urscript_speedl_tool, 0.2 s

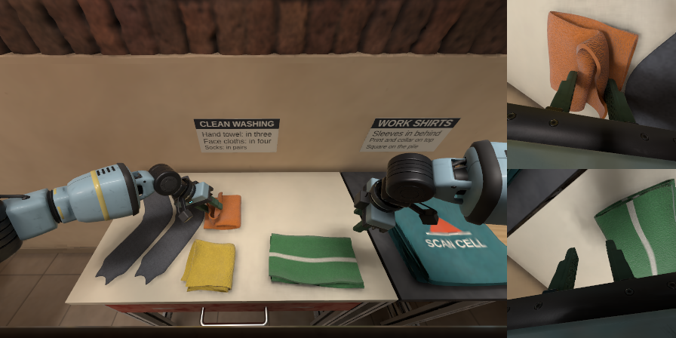R 287 465 284, 0 98 18, -33 17 -93, 40. L -137 555 386, 48 86 16, -88 48 4, 40. Base. Head 0 44. Camera 1410, 0 69 72, 100 0 0

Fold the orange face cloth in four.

speedl(in_tool([0.000, 0.000, 0.000, 0.00, 0.00, 0.00]), a=5) # right
rq_move(163) # right
speedl(in_tool([0.000, 0.006, -0.006, -0.09, 0.00, 0.00]), a=5) # left
rq_move(163) # left
set_base([0.000, 0.000, 0.00])
set_head([0.00, 0.00])
